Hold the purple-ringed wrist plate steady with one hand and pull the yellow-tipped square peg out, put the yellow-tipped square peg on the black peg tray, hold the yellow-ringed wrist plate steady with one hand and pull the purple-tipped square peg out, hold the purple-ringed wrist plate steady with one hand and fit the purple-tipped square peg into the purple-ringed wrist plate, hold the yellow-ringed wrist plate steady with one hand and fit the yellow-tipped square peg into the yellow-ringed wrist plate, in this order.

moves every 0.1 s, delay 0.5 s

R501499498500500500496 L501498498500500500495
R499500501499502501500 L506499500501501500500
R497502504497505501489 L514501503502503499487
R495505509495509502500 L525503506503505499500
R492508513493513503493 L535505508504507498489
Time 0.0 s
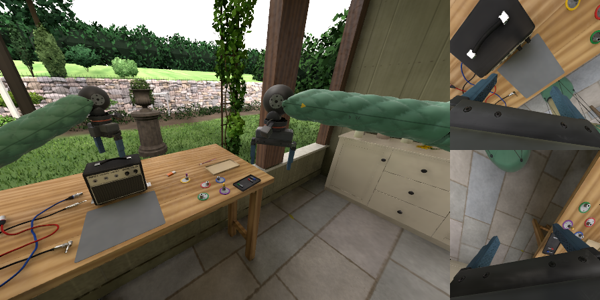C523 R539565366500600500406500534110e648526303 L382566392500600500594500466110e319565297

R490510515492515505500 L543507510505509498500
R490511516493516505493 L546509511506510497490
R489512516493516506500 L547510511506511497500
R488514517493517506493 L548511511506511496491
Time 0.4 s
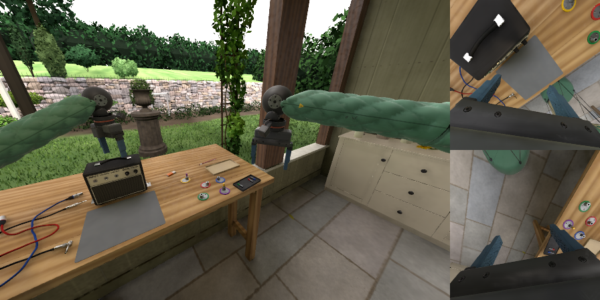C523 R538566368499600497408500539099e647526304 L386567393501600502593500464096e319565298

R488514517493517507500e488517514 L548512511506510496500
R488516518493516507494e489518513 L549513511506510496492
R489516518494516508500 L548514511505510496500
R488517519494517508494 L548515511505511495492e516484525
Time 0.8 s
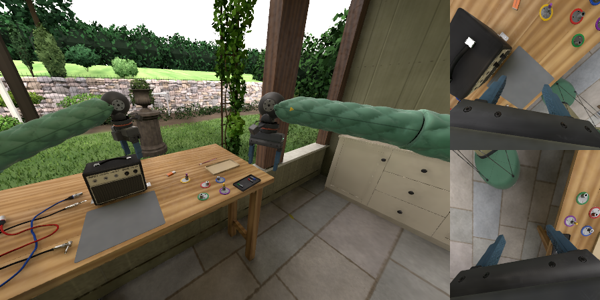C523 R534571374491599487418500558085e643530309 L404571398504600509588500452075e321558303

R488518519495517509500 L548516511505511495500
R487519519496517509494 L547517511505510495493e519479525
R488519519496516509500 L546516510505510495500e520476524
R488520519496516509495 L547517510505510495494e521481526
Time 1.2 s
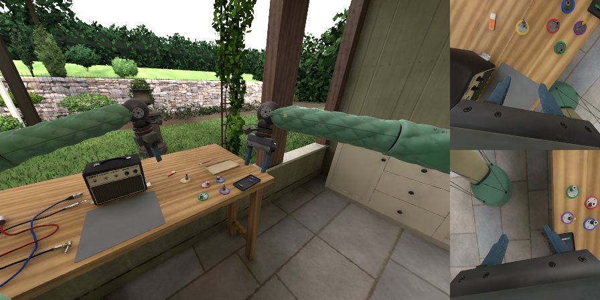C523 R528578383477595480435501576072e639537313 L423577403511598515579500439058e325550311

R488520519497516509500 L546519510504510495500e524478527
R488523520498517510496 L546520510504510495494e527476528
R488523521499517510500 L546520510504510495500e528478528
R489524521499517510496 L545521509504509494495e532478529
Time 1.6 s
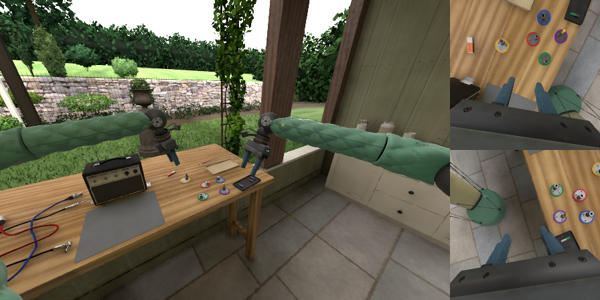C523 R523586391461590480456500590060e638546316 L443585408520596519569500428043e332543320

R488525521499517510500 L544521510504509494500e534478529
R488526521500517511496 L544521510504509494496e538477530
R489526521501517510500 L542522509503509495500e537485530
R490526521502516510500 L539520508503508495497e539486529
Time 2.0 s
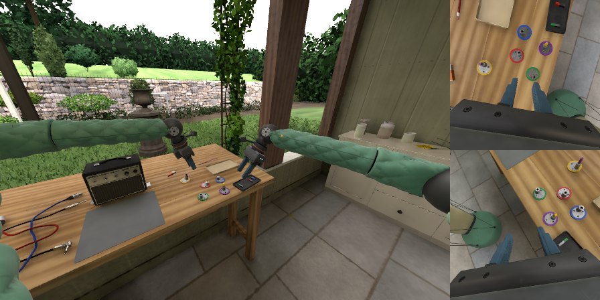C523 R518596400445582487478500598051e637556317 L462594413529594520558500419031e341533330

R491522518502514509500 L532517506502507496500e534490525
R492520515502512507497 L528514505502506496500e532493523
R494514511502509505500 L521510504502505497500e525498518
R496509507501506504500 L514506502
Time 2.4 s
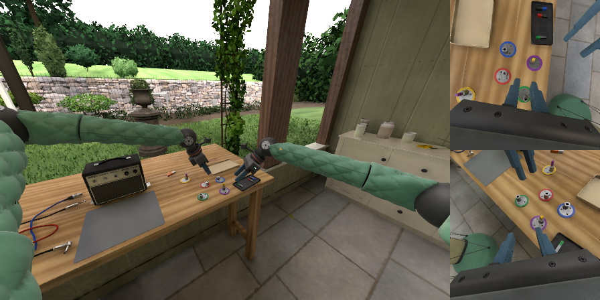C523 R512607409432573501502501600043e637567317 L481604417539590520547500412022e353524340

R498505503501504502500 L508503500501501499500
hold
hold
hold
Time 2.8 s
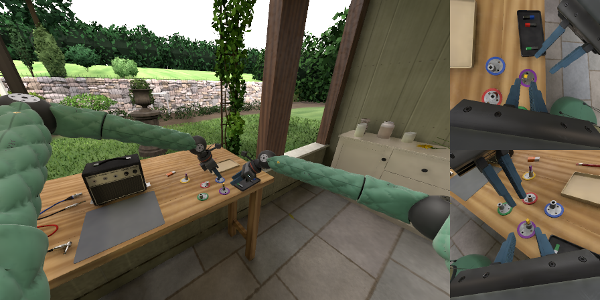C523 R508617417426565516521500598040e637576316 L493612420545587518538500407019e365518348

R501498499
hold
hold
hold
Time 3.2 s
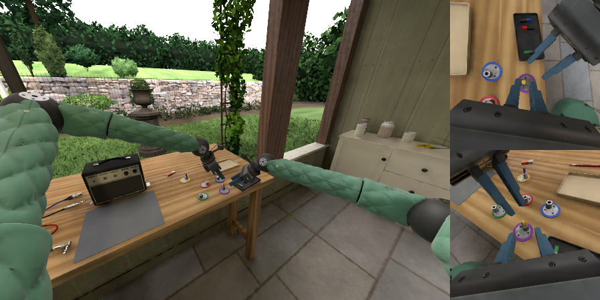C523 R507619419425563520526500597040e637578316 L496613421547587518536500407019e369517351

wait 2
R500497498 L501497498
R500497497 L501496497
L501497498500501500500
L500498498
hold
R500499499 L501499499
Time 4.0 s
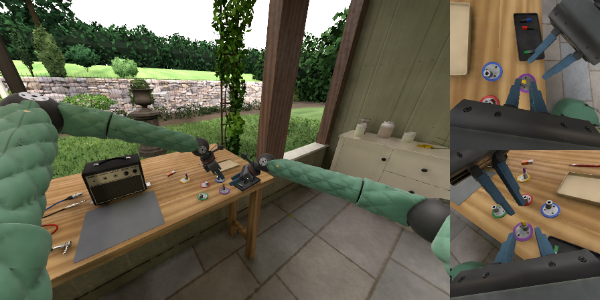C523 R508619419425563520526500597040e637578316 L496613421547587518536500407019e369517351

R495505500 L503505499e513498509
R488513502 L505513500e520492511
R483520503500500501500 L505519501e521497513
R482523504 L505522501
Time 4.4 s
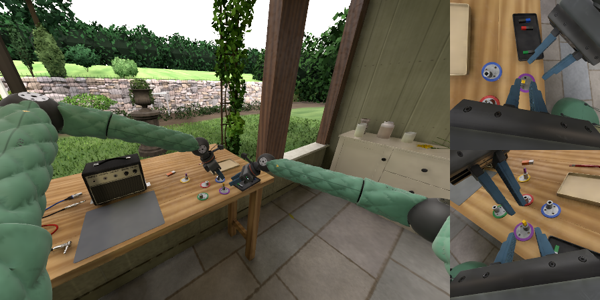C523 R507619419425563520526500597040e637578316 L496612421547587518535500406019e368517351

R484519503 L503518499
R490512501 L502511498
R496504499 L501504498
L501500498
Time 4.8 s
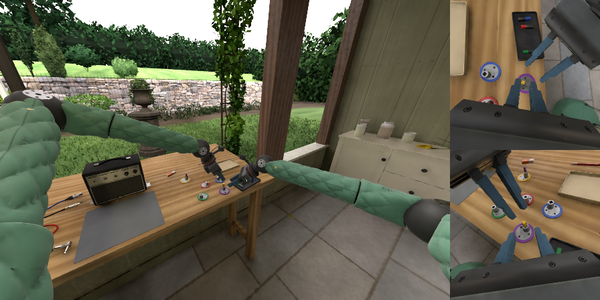C523 R505622419425563520525500597040e635580318 L497616421547586518535500406019e372515352

R501498499
R500498499500501500460
R500499499
R500498499500500500500
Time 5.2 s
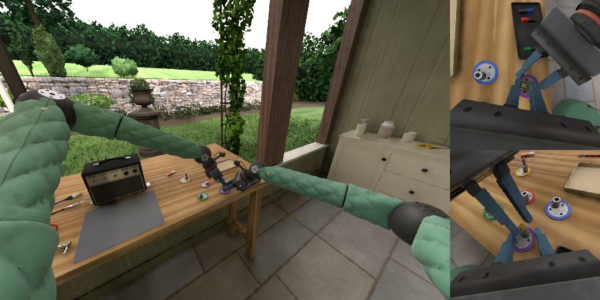C523 R499630421425563520526500597040e629585320 L498624421547587518535500406019e376515354

hold
hold
hold
hold
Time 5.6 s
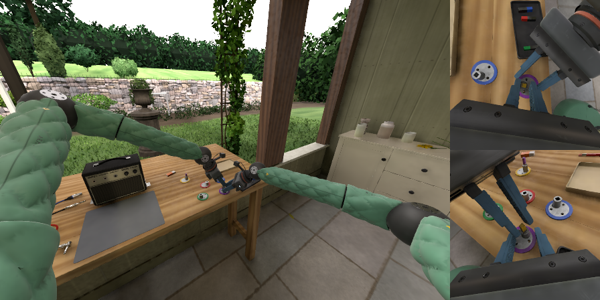C523 R498631421425563520526500597034e629585320 L498624421547587518535500406019e376516355

R501501499 L500498498500499500500
R501502499 L500499499500498500481
L501499499
hold
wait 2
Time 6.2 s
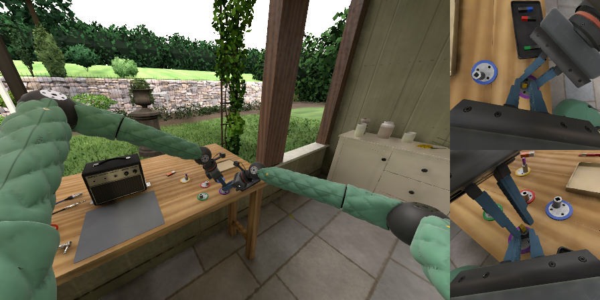C523 R498631421425563520526500597017e629585320 L498624421547587518535500406019e376516355

hold
L500498499
L500494499
L500490499
